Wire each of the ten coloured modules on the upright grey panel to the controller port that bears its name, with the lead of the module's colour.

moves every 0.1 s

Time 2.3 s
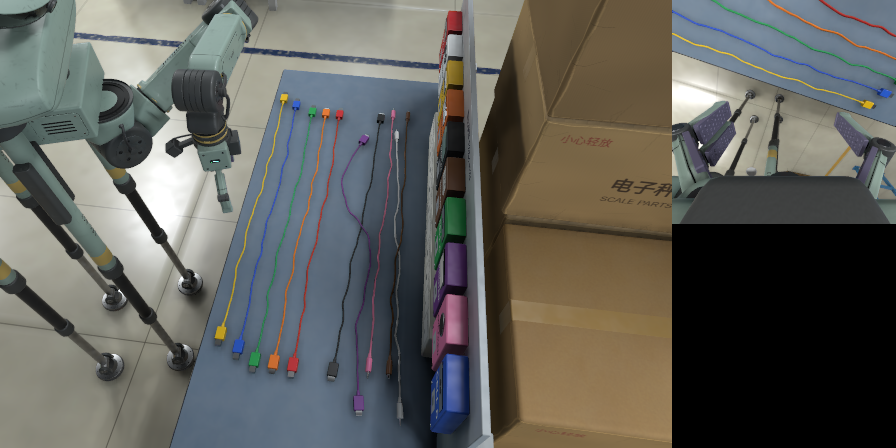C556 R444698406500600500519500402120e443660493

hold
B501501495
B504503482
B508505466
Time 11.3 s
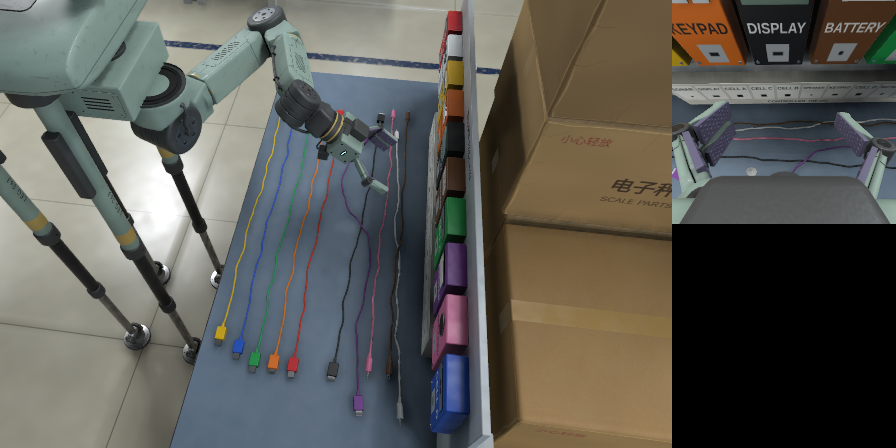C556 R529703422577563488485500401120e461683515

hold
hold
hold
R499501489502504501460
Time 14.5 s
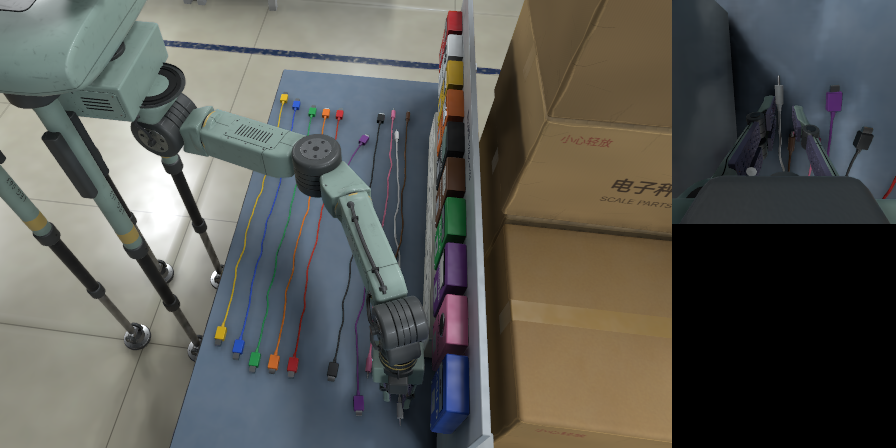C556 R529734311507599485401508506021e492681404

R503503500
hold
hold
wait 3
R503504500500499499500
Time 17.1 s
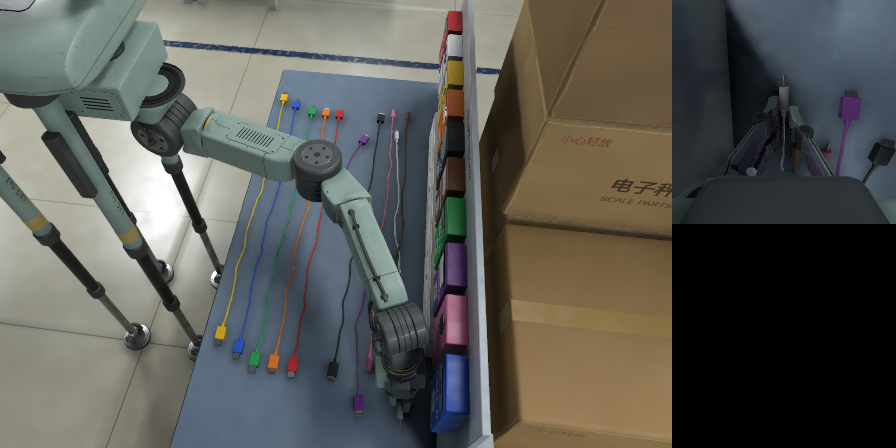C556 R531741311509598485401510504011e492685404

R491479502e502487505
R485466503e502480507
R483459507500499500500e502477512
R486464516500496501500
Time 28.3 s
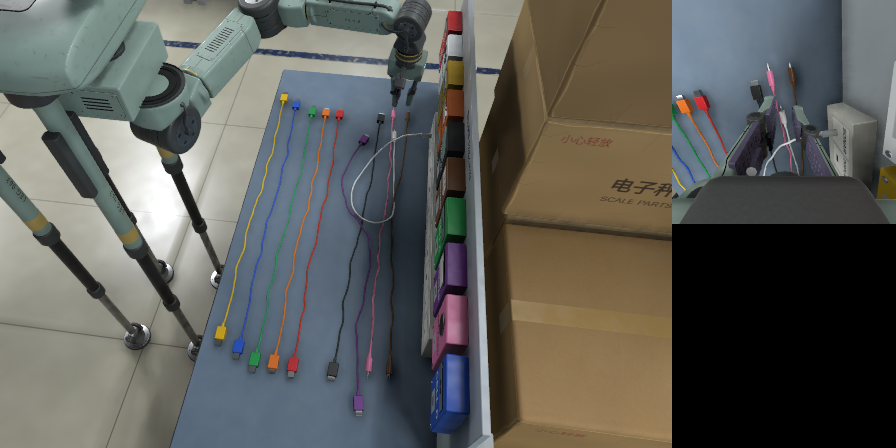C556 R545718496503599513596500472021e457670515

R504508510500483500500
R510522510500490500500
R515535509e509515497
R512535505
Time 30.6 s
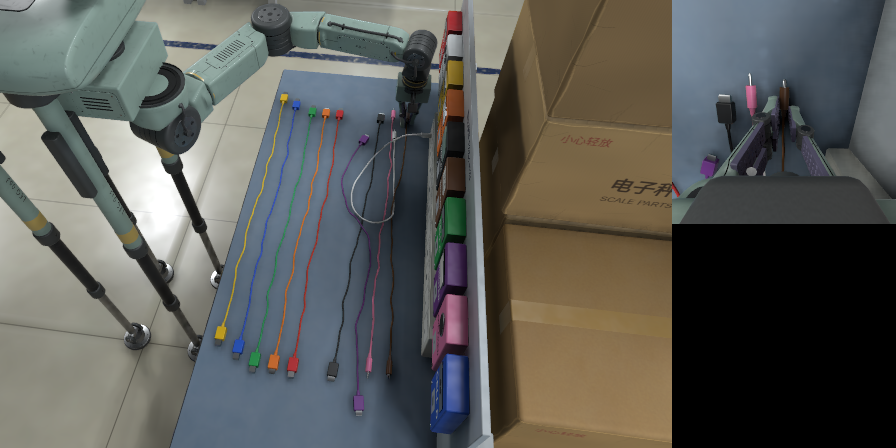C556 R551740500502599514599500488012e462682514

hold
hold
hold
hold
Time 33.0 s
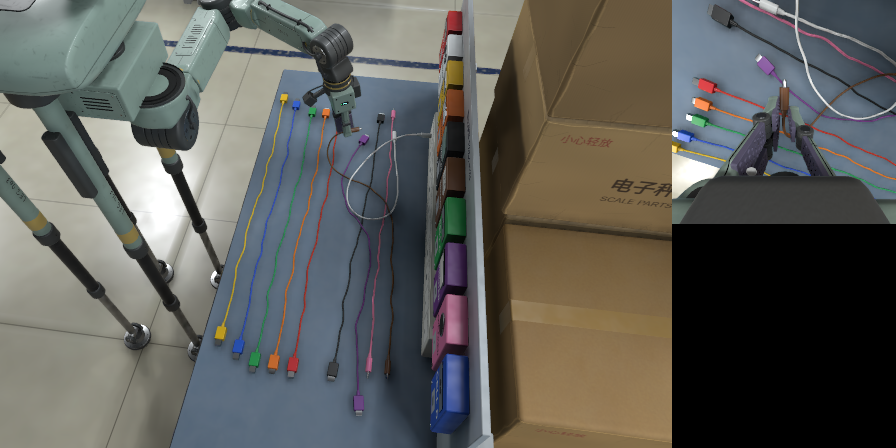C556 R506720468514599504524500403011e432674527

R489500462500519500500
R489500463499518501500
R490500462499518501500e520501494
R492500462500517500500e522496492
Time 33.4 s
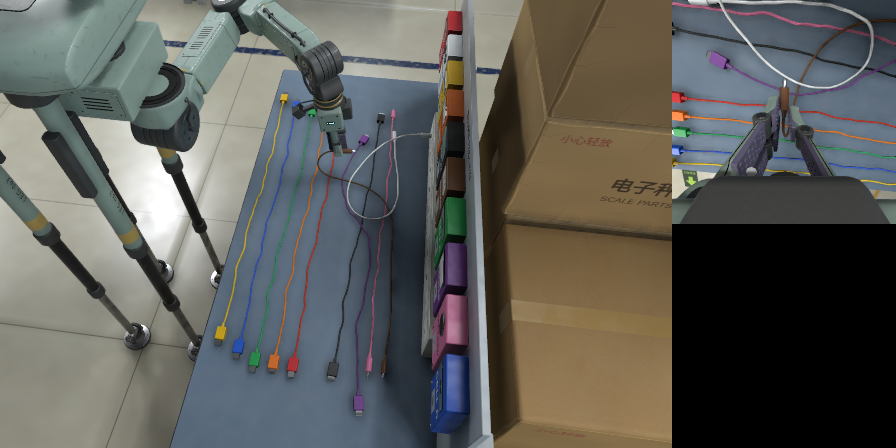C556 R502720451514599500496500400011e440674525

R493500457500513500500e530494487
R495500454499507500500e536492481
R498501450e541489476
R500500448e544487470
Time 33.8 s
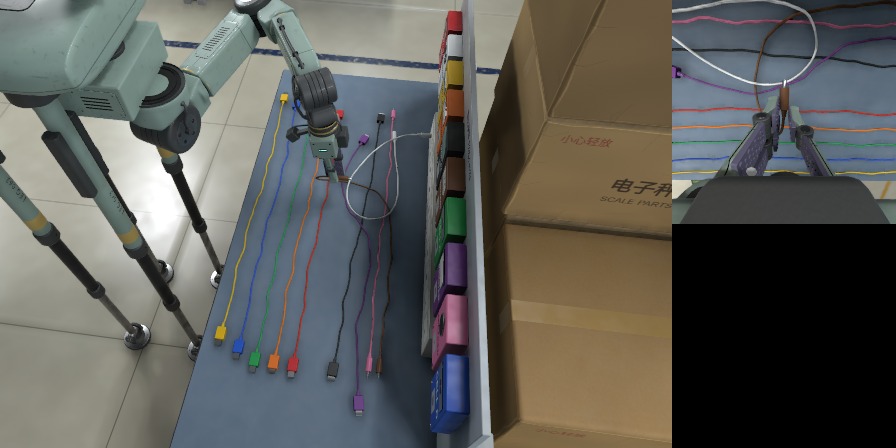C556 R500721433514599498487500401011e455670517

R501500448e543487466
R501500448
R502500446
R504500448
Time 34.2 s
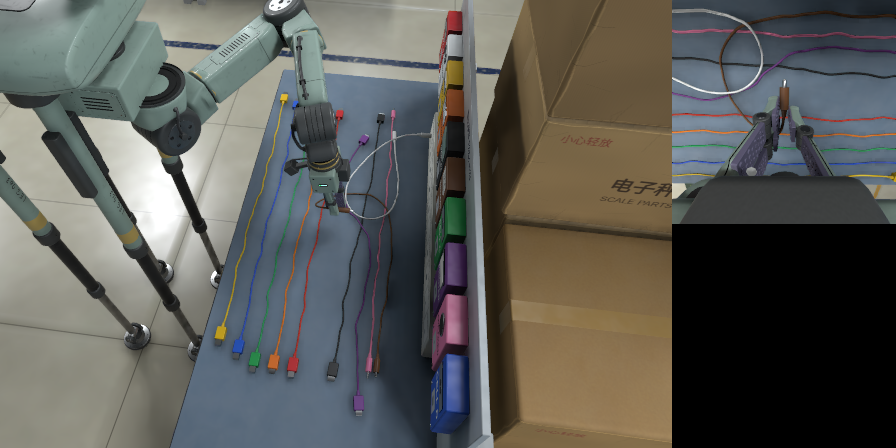C556 R500721407514599498487500401011e474665499

R509500449e533492454
R514500450e528492454
R519501451e525495453
R523501453
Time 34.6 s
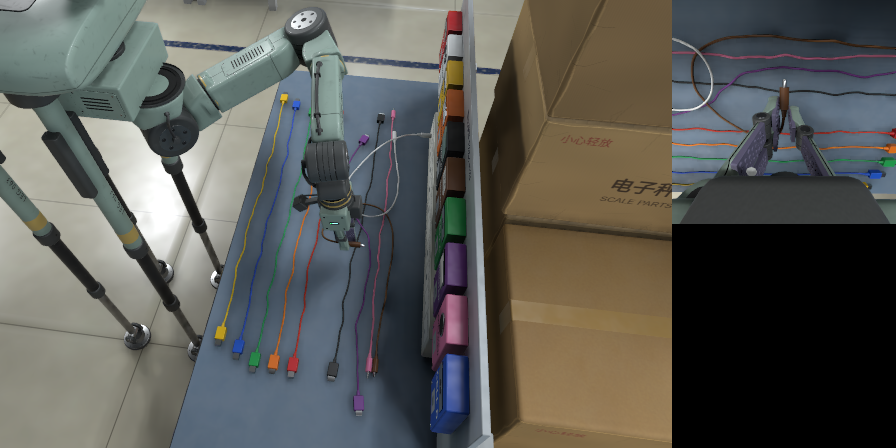C556 R507721385513599499487500401011e488662478

R525501455
R527502455
R531505456
R534508461e510505459
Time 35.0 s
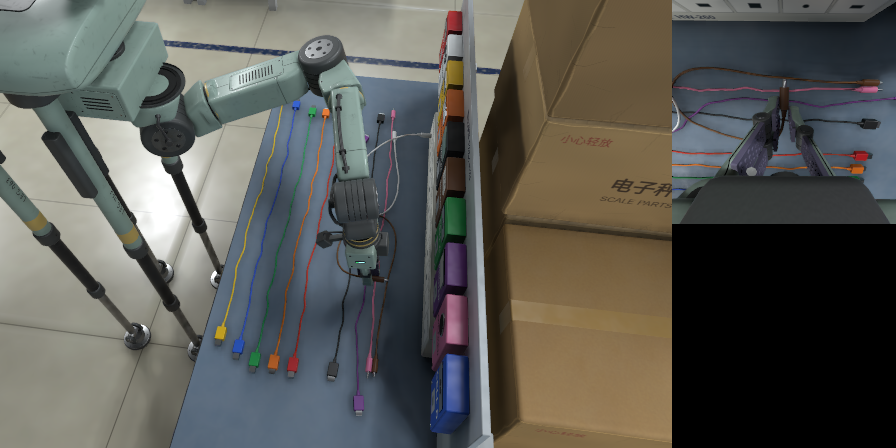C556 R517722367513599498487500401011e495664457

R536513474
R537517485
R531516494
R522510498
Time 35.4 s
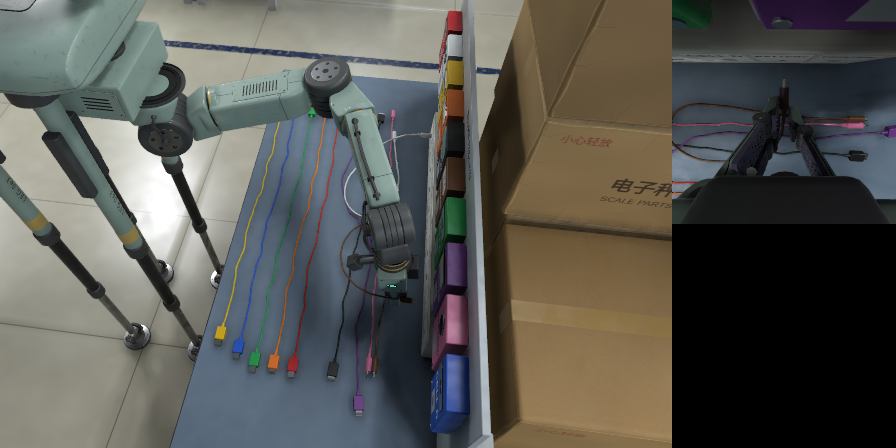C556 R531728358513599498487500401011e498669446

R513505501
hold
hold
hold
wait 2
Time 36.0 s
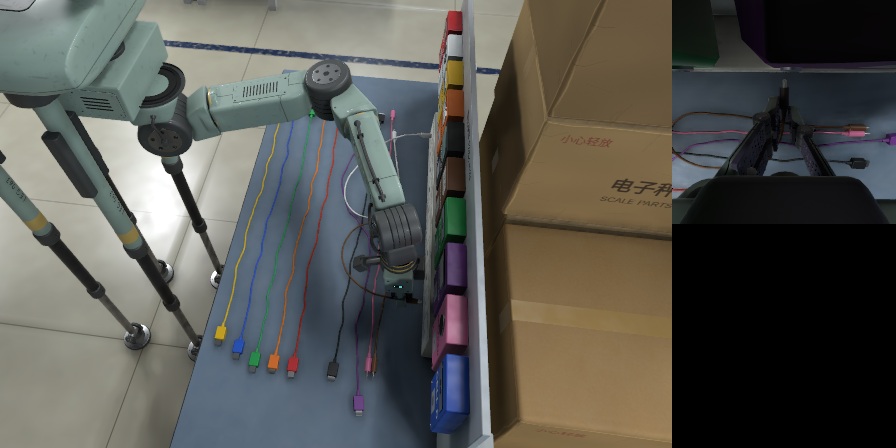C556 R534729358514599498487500401011e498670446

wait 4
R501500500
R503500499501499500500
R505500499
R506500499
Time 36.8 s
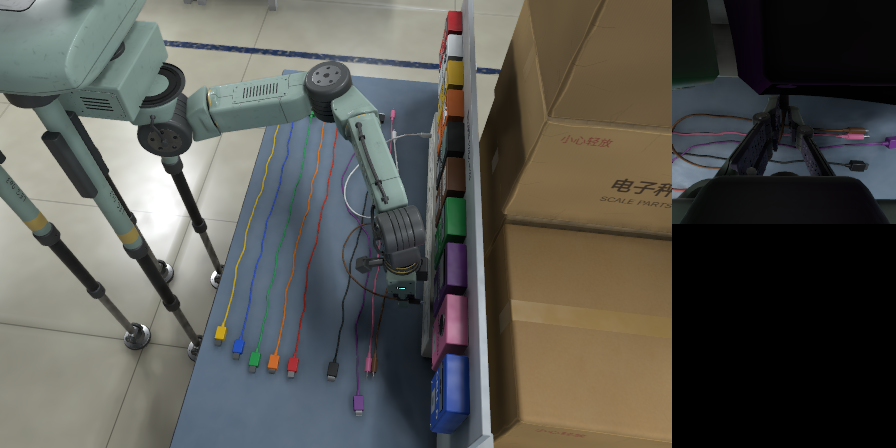C556 R536729358514599499488500401011e498670444

R506500500
R506500500499500499500
R507500500499500498500
R508500501500500497500
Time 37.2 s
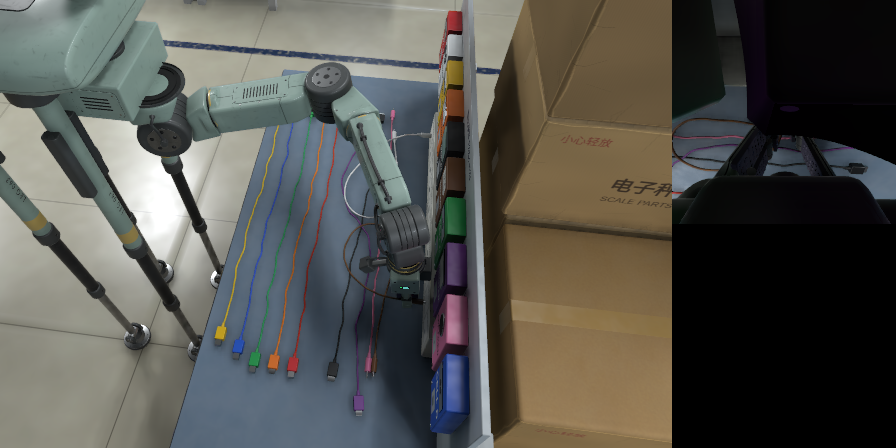C556 R538729358514599498488500401011e498671444

R509500500e499496499
R511500500
R512500500
hold
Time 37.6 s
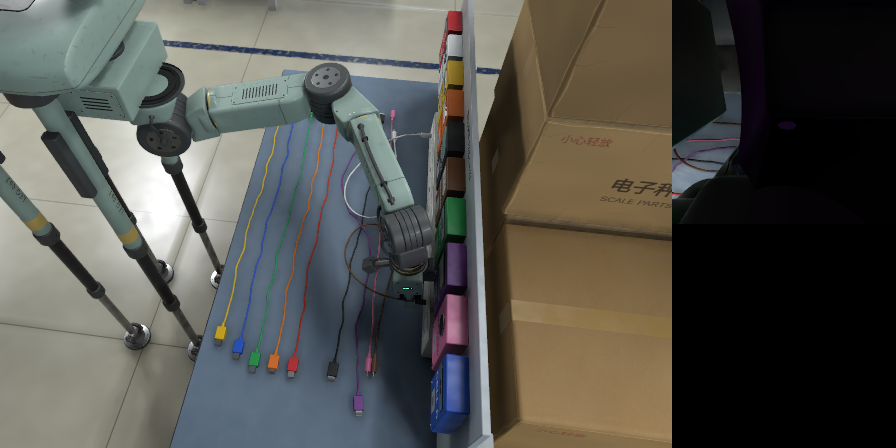C556 R539729358514599499487501401011e498670443

R508501500499499497500
hold
hold
R503500500500500500500
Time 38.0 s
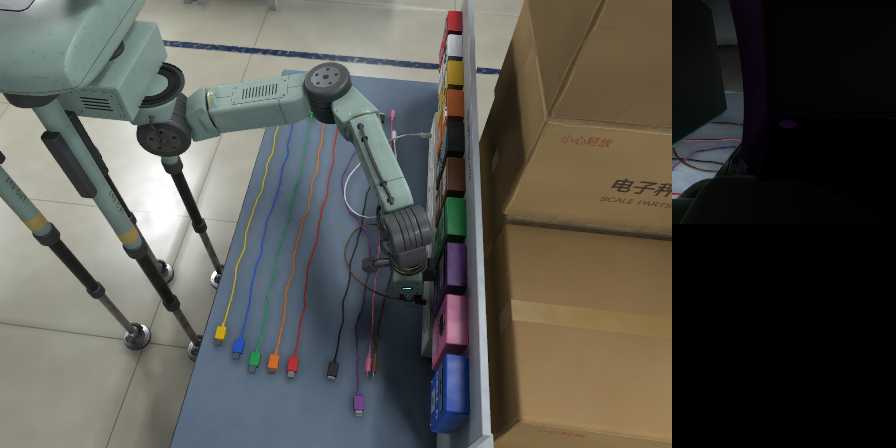C556 R539729358515599499488500401011e498670443

R499499500500500501500
R498499499500500501500
hold
hold
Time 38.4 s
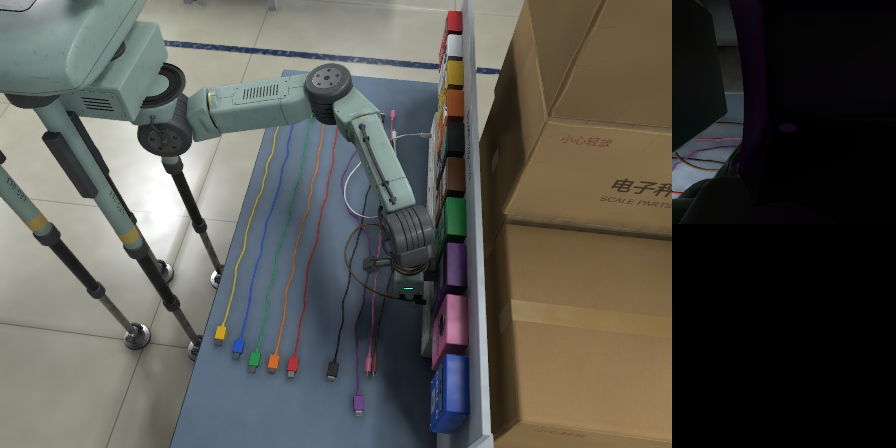C556 R539729358513599499488500401011e498671443

R498500500500500500510
hold
hold
hold
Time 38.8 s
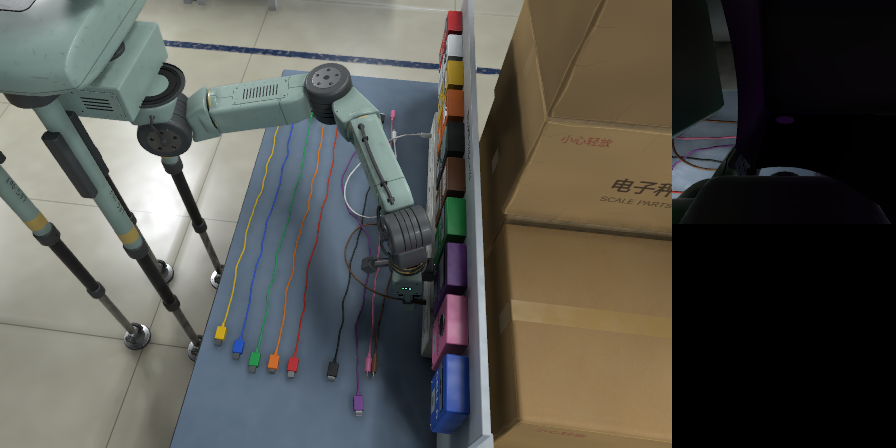C556 R538729358514599499488500401021e498671443

hold
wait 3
R492489501500499501500
R482478504500497500500
R475473513500492500500e494480518
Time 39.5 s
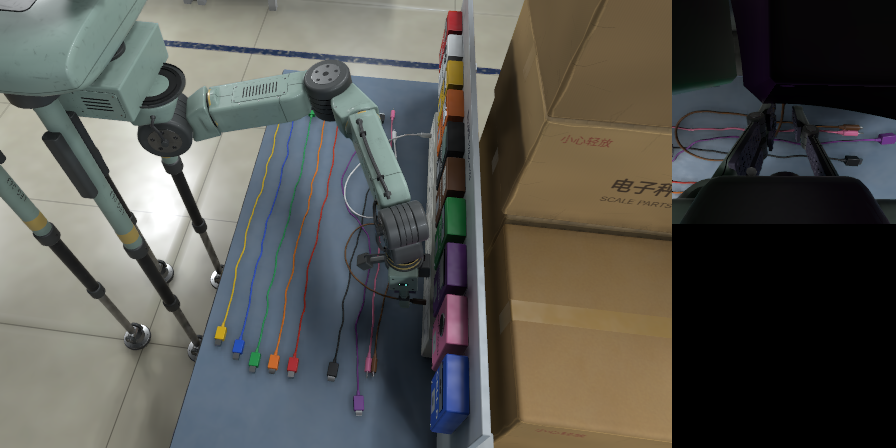C556 R534725358513599499490500401021e498668445

R474476525500486500500e492479526
R484485540500484500500e491485536
R496494550500484501500e489491543
R503498556500484501500e487495545
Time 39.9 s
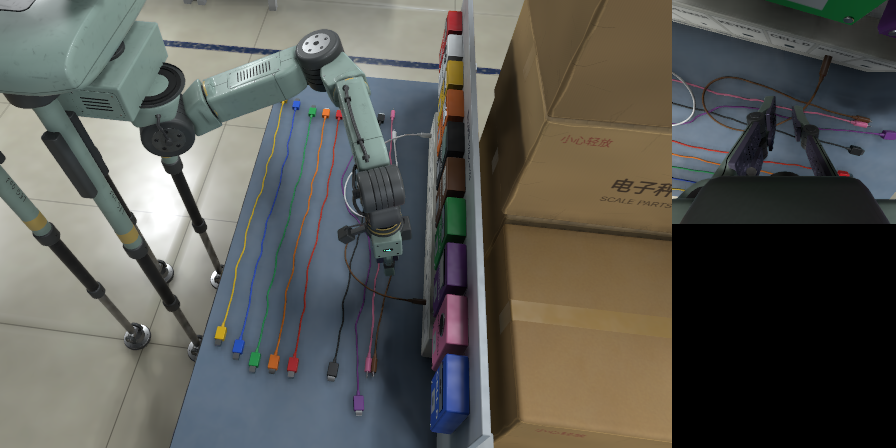C556 R527718371514599501509500400021e494661460

R505500555500485501500e486498543
R506500557501485501500e484498542
R505501555501486501500e482498539
R505501555501486500500e479499539
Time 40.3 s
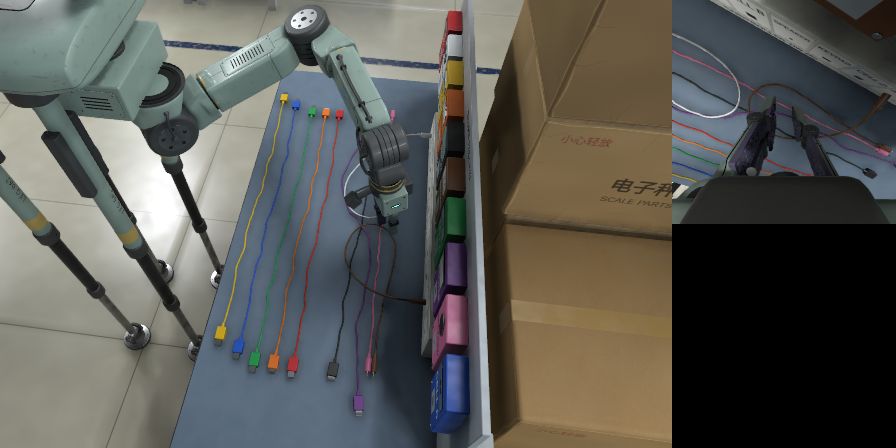C556 R530717399513599505534500406021e487660479

R506500554500486500500e478499536
R506500555500486500500e477499534
R505500555501486500500e477500531
R505500556501485500500e476501529
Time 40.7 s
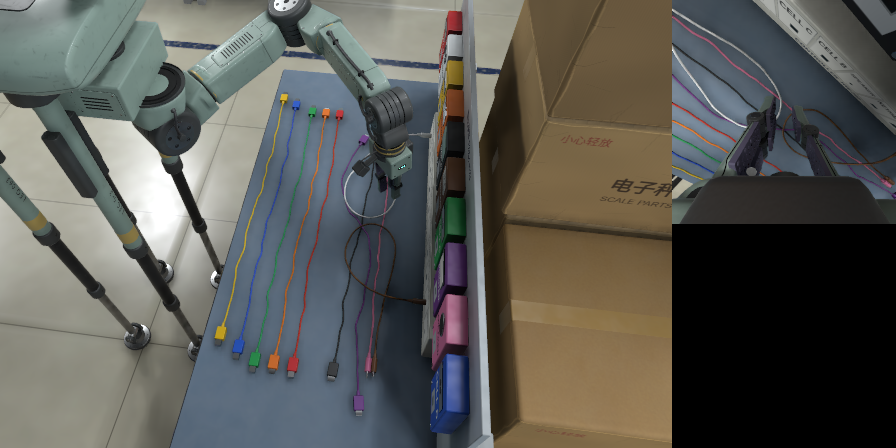C556 R532717423512599507553500415021e476660495

R505500555500486500500e476501526
R505500554500486500500e476500524
R505501555501485500500e477500521
R505501554501486500500e479501518
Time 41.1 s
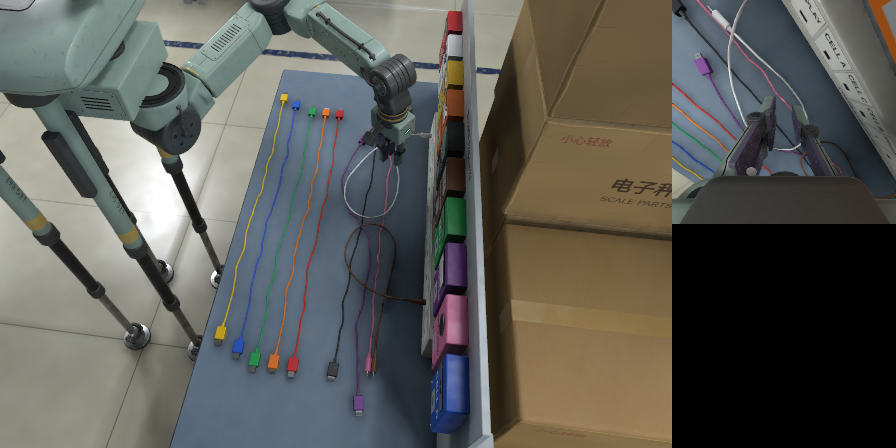C556 R535718447510599509571500429021e466661506

R506500556500486500500e479502517
R505500554500486500500e481501514
R505500555501486500500e483502512
R505500555501486500500e485502510
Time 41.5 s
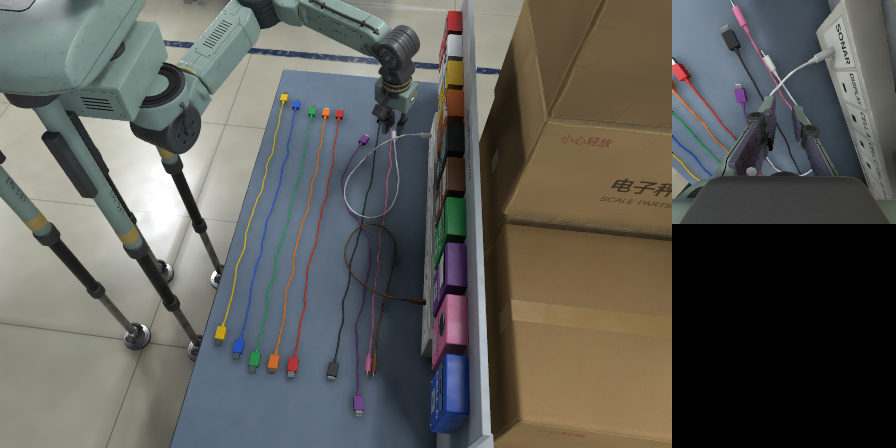C556 R537718472508599511584500446021e457662513

R505501555500485500500e486502509
R505503553500485500500e488503508
R505508553501484500500e493505506
R504522539501484500500e497511505
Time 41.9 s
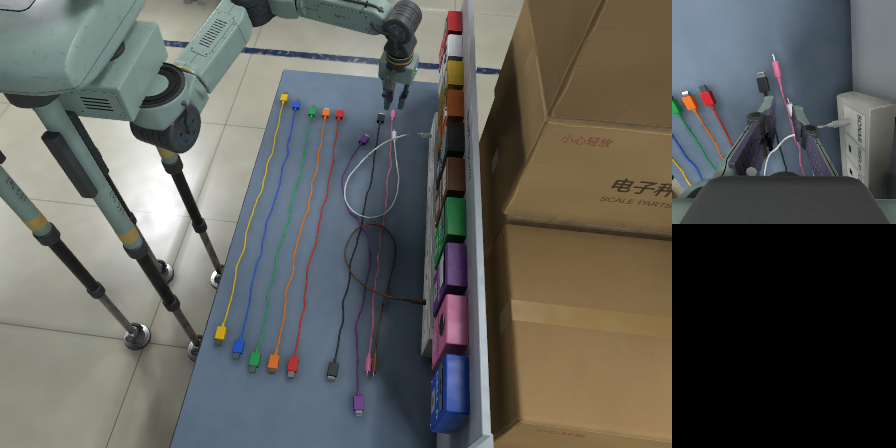C556 R539718493505599512593500464021e452663517

R503535527501485499500e500517505
R502535512501490499500e501516504
R500527503500495500500e502512502
R500513499500498500500
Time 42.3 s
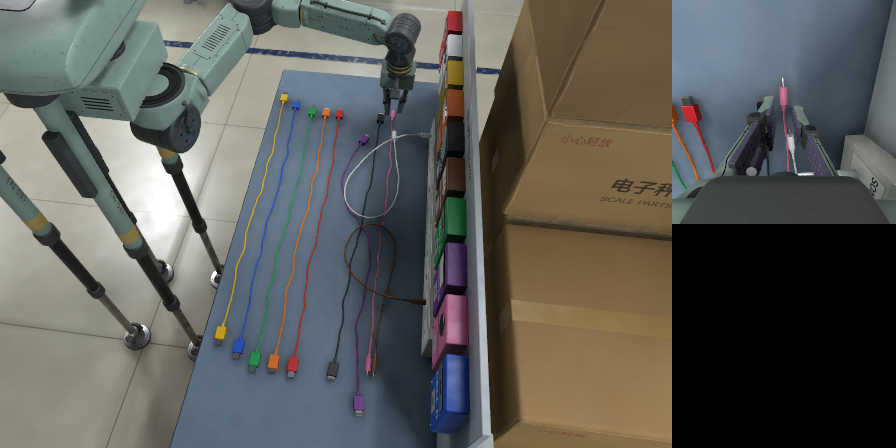C556 R541733503502599513598500483021e452670518

R500505499
hold
hold
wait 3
R500503499500499500495
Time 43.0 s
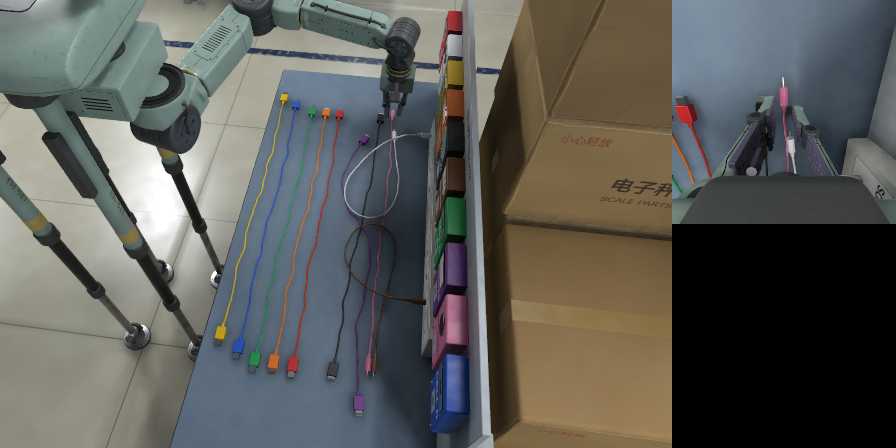C556 R541734503502599514599500483021e452670518

R500508498500497500500
R500510498
R500510499
R500510500
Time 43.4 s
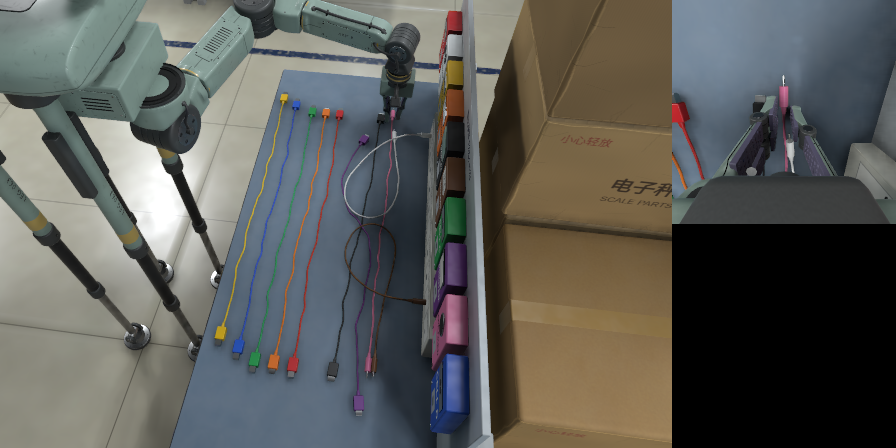C556 R541738502502599514599500486016e453672519

R500510500
R500506500
hold
R500501500500500500484
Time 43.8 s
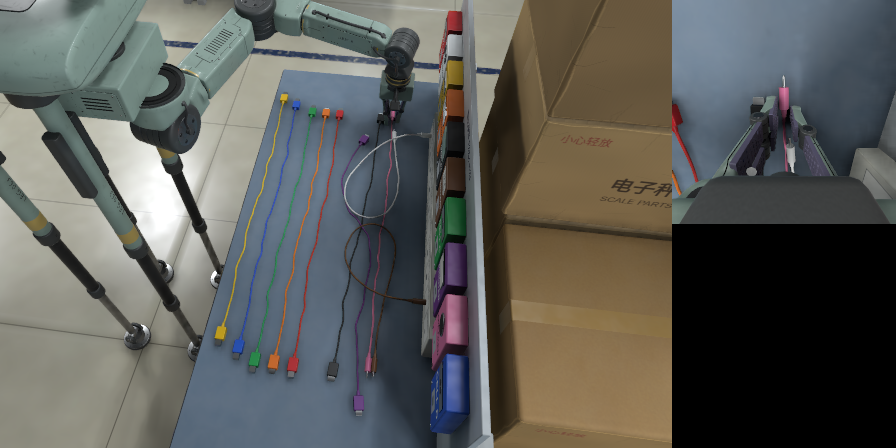C556 R541740502502599514599500486016e453674519

hold
hold
hold
hold
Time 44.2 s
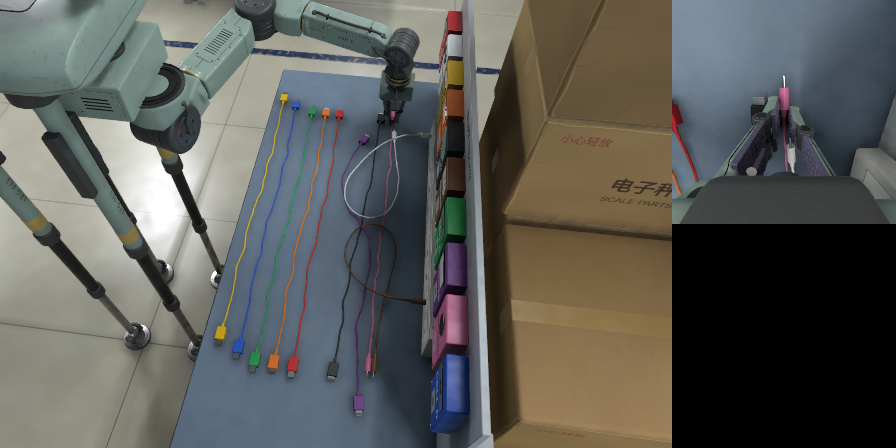C556 R540740502502599514599500486011e453674519

hold
hold
hold
R498490500500501499500
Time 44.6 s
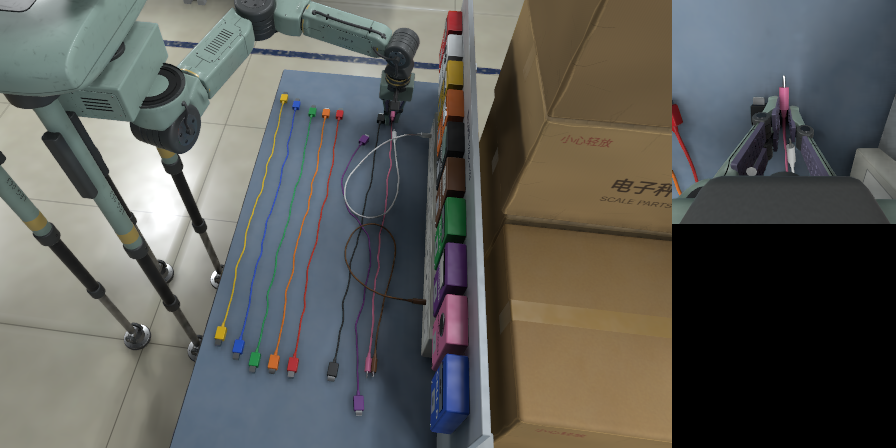C556 R540740502502599514599500486011e453674519

R494480499500503499500
R485478498500509500500e484485505
R477482496500515501500
R472484495500518501500
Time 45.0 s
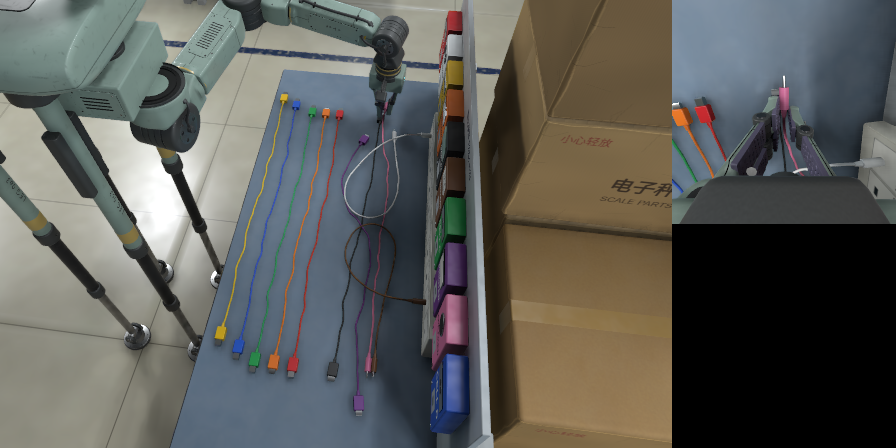C556 R535732501504599514596499473011e446669521

R471484495500519501500
R472484494500519500500
R473485493500519500500e473492506
R475487490500519501500e476493505
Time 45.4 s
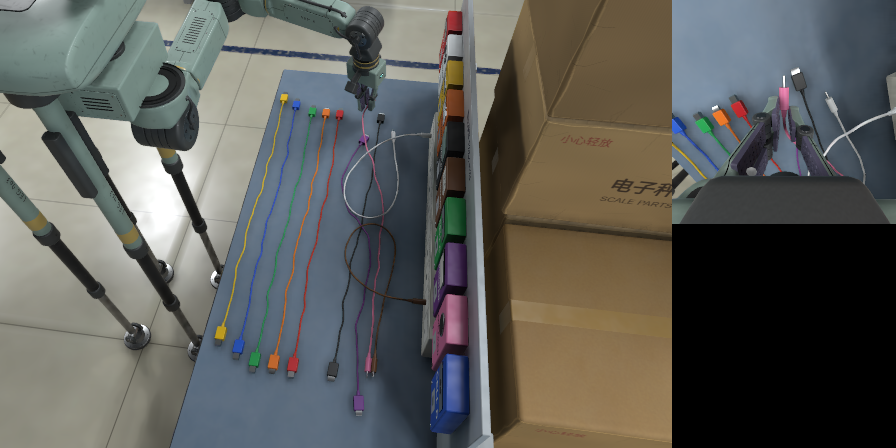C556 R521724498509599512583500444011e433666525

R475489485499519501500e479496504
R477491480499519501500
R479493476500519501500
R482496472500518501500
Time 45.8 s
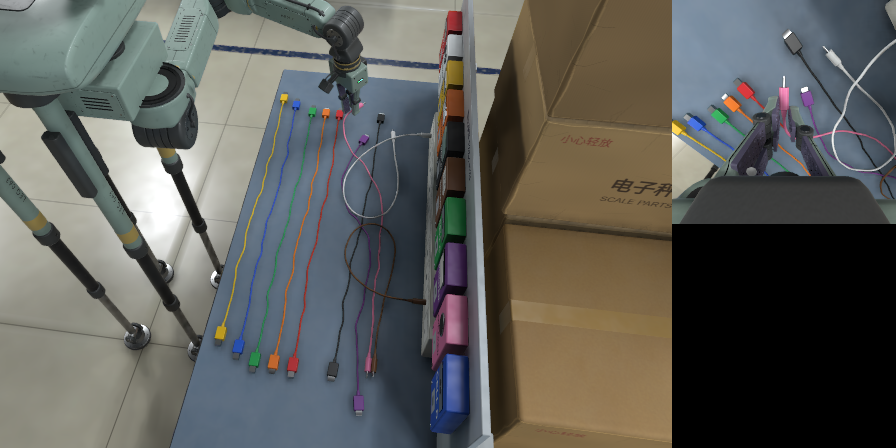C556 R511721488511599509563500422011e425665527

R484498469500518500500e497500500
R485499466500519500500
R486500465499519501500
R487500464499519501500e508501499
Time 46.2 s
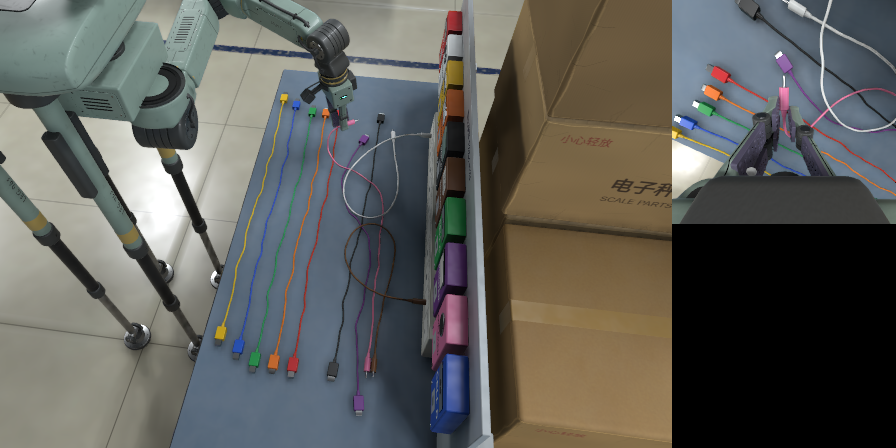C556 R504720473513599506538500407011e425665527

R487500464500519500500e509499498
R487500464500518500500e512501498
R488501464499518501500e515502497
R490501464499519501500e519501495
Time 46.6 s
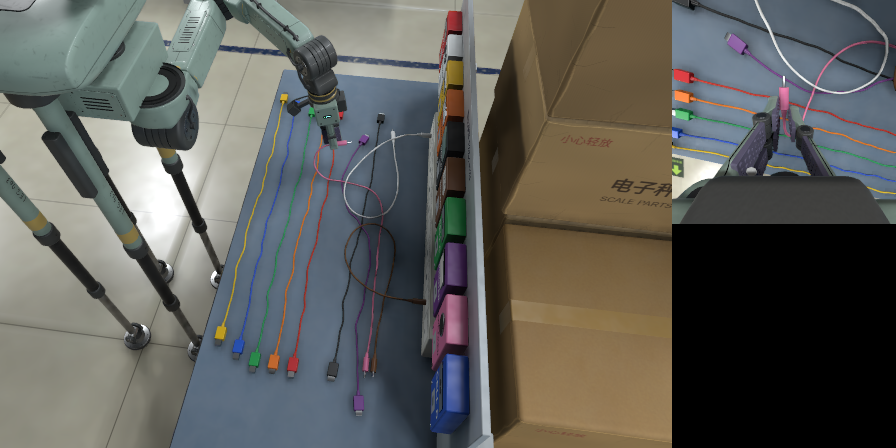C556 R498720458514599502510500401011e431665526

R493500463500518500500e524500493
R498500456500513500500e535495488
R502500450499507500500e543490481
R507500448499505500500e548489474
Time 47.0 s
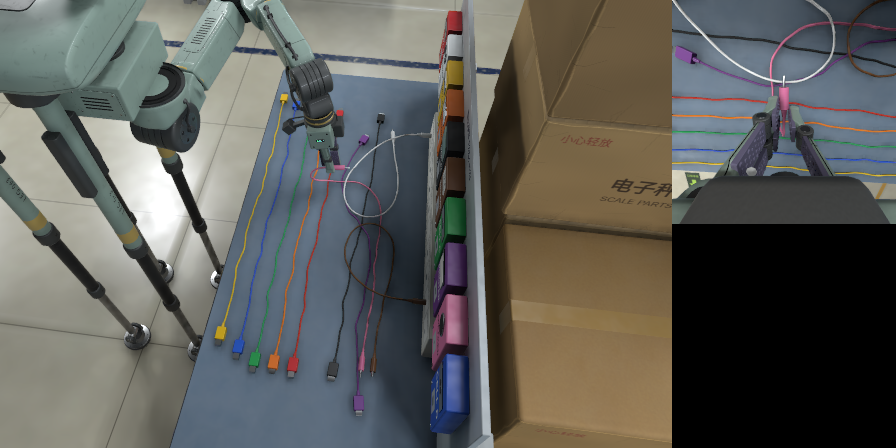C556 R498720437514599499493500400011e445663520

R512500447499504500500e551490468
R516500449500503500500e549491465
R521501449500503500500e547492461
R529502457499502499500
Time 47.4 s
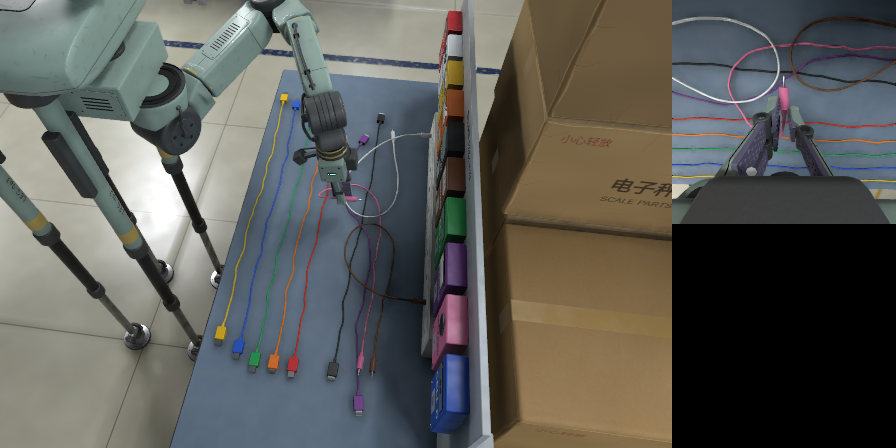C556 R506721415513599499488501401011e467658504

R539503465499502499500
R546506477
R551509485e523509475
R550513491e518510480
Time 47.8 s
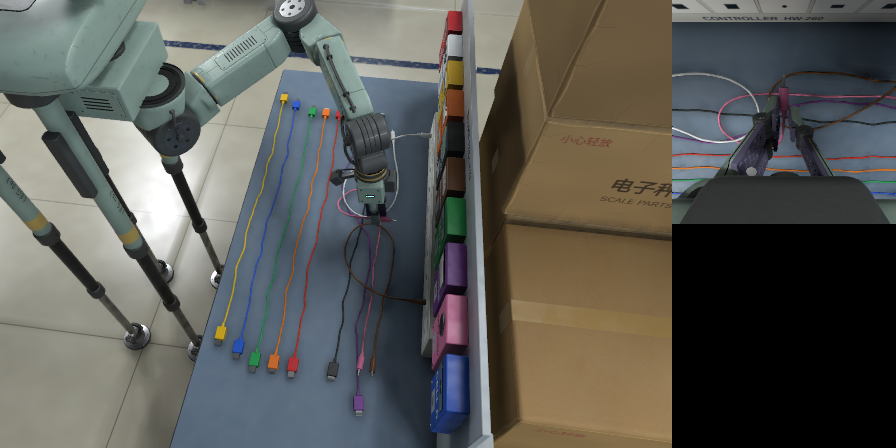C556 R526724405513599499486501401011e481661490

R545515494e516512482
R534513497e512512487
R523508499e507507492
R513504501
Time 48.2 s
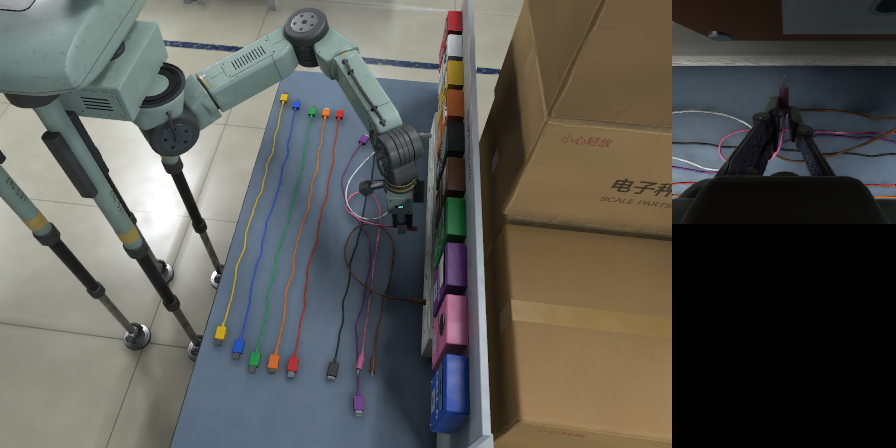C556 R539729403514599499486500401011e486666483

hold
hold
hold
hold
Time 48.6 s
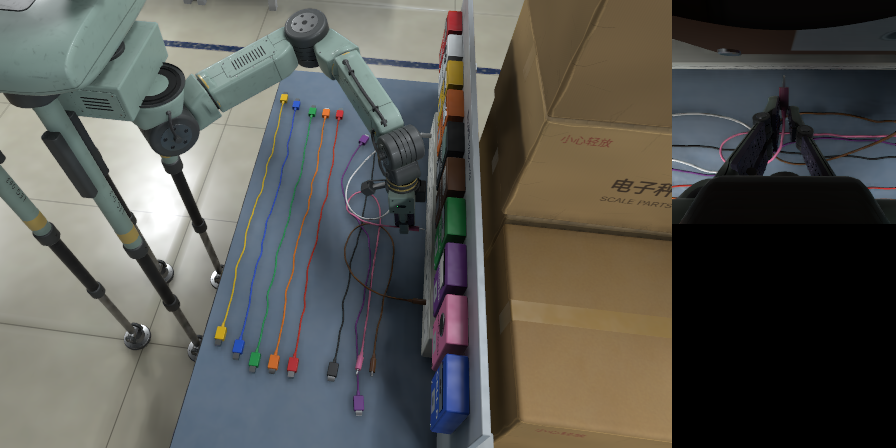C556 R539729403514599498486500401011e486666483

hold
hold
hold
hold
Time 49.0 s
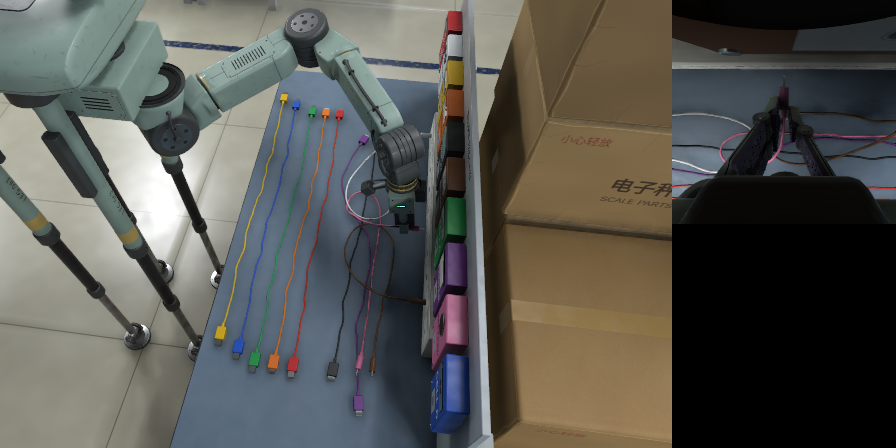C556 R539729403514599498486500401011e486666483

R501501500
R503501499
R505501499
R505501499
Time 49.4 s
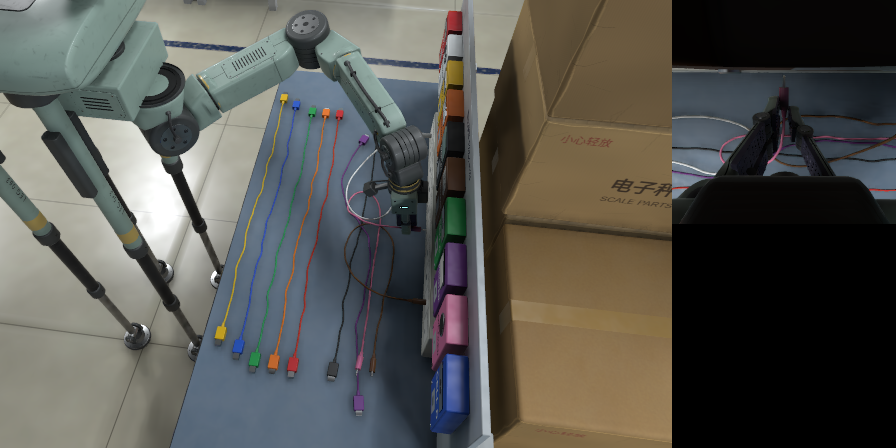C556 R541729403514599498487500401011e487666482

R505501499
R505500499500500499500
R506500500499500498500
R507500500
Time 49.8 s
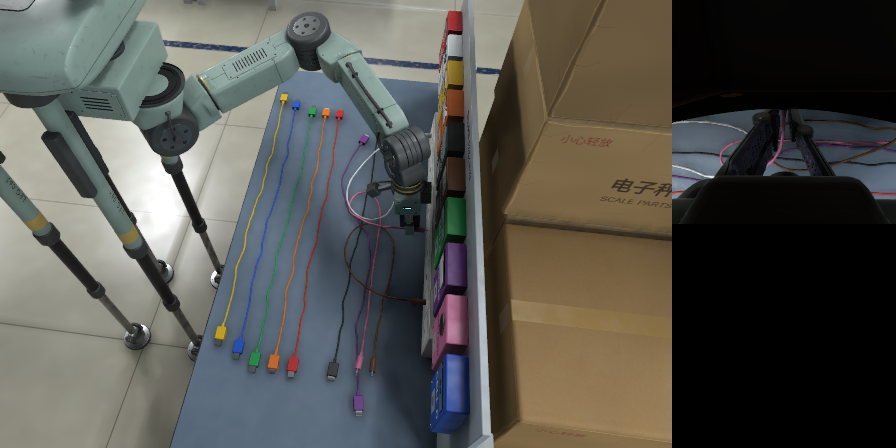C556 R543730403515599498486500401011e487667482

R507500500500500498500
R507500500
R509500499
R510500499
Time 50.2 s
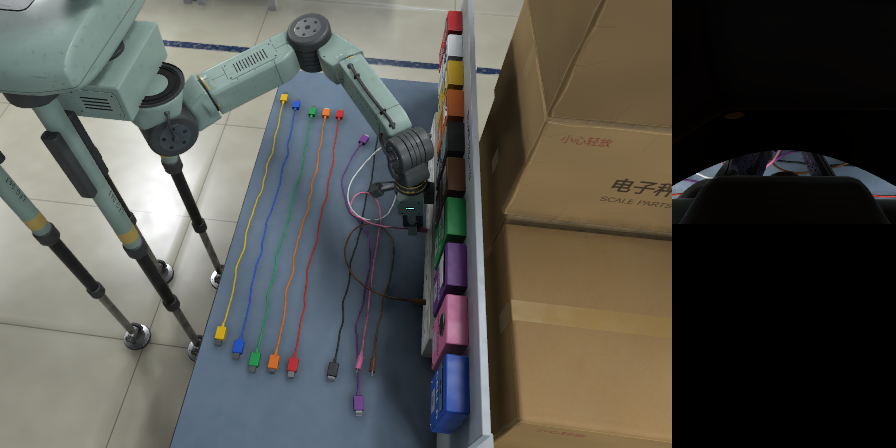C556 R544730402515599498486500401011e488667481

R510500499
hold
R507501500499500497500
hold
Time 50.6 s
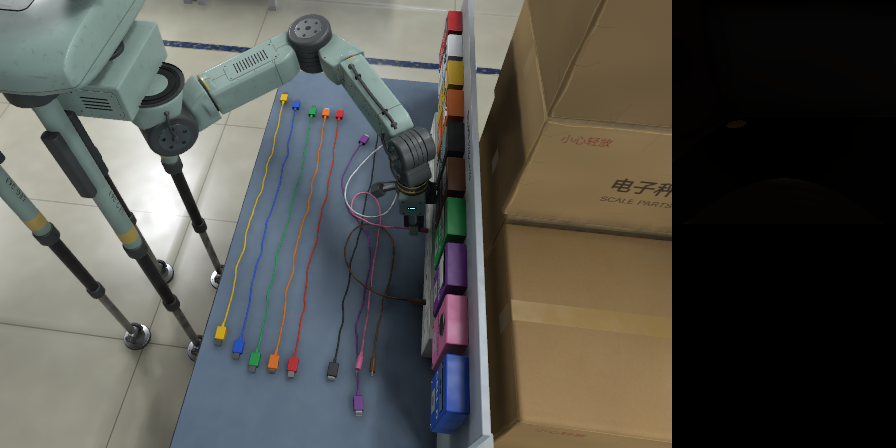C556 R545730402515599498486500401011e488668480

hold
R503500500500500500500
R499499500500500502500
R498499500
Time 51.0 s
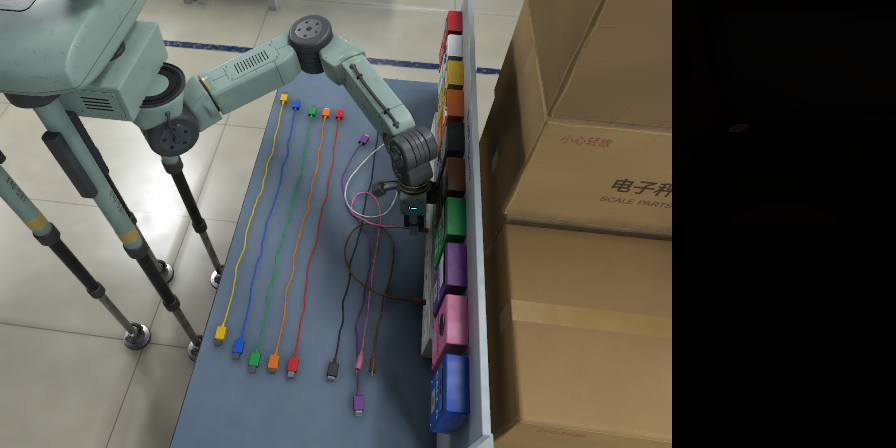C556 R545729402513599498486500401011e488668480

hold
hold
R500499500500500500500
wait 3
R499500500500500500510
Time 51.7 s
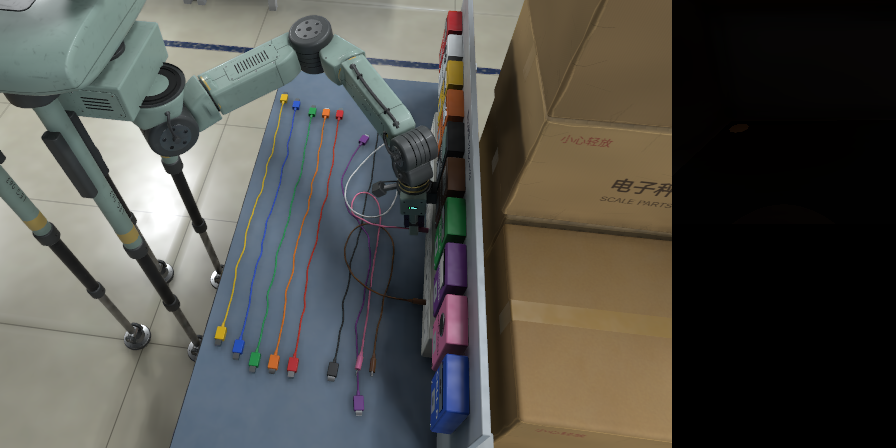C556 R545729402513599498486500401011e488668480

hold
hold
hold
hold
hold
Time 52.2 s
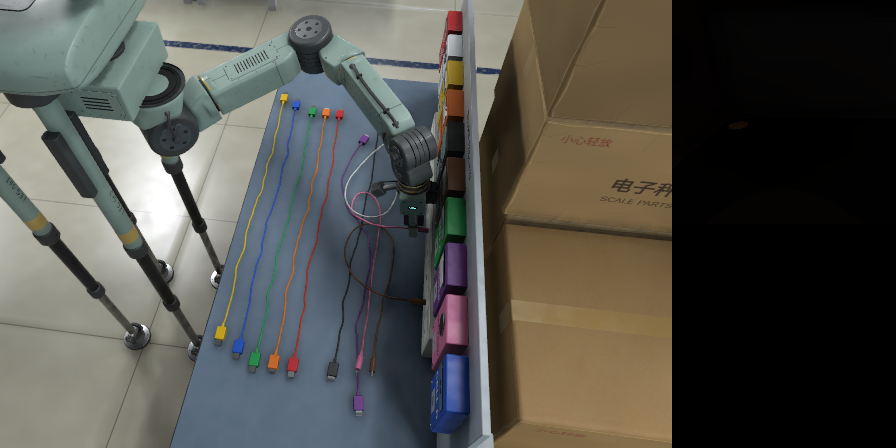C556 R545729402513599498486500401021e488668480

R492490501500499500500
R483480502500497500500
R475475507500491500500
R472478513501485500507e485479514
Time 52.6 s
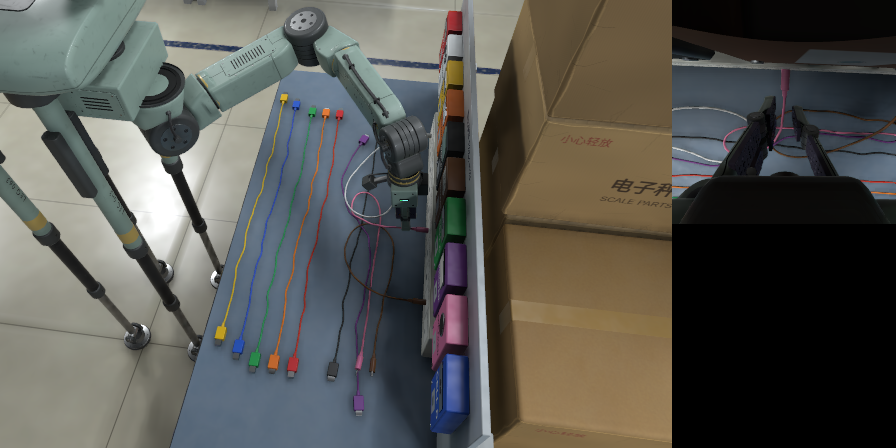C556 R538722404514599499493500400021e486664483

R476485524501483500500e481482520
R482493533500482500500e478488525
R487499541500481500500
R490502543500482500500
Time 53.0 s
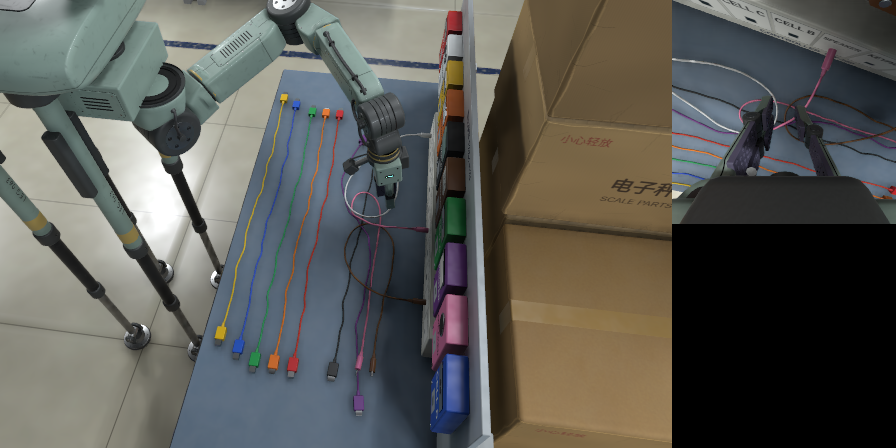C556 R530718415514599503517500401028e476658494

R491503543500483500500
R491504546501482500500e478513528
R491503547501482500500
R491504545501482500500
